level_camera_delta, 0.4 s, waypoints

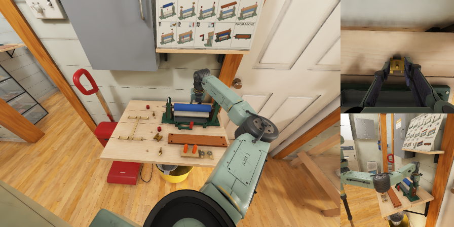R 170 516 606, 1 99 13, 100 0 -5, 33. Base. Head 21 43. Camera 539, 0 69 73, 100 0 0

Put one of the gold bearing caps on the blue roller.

R513396503552501488492 B500500500 E499499
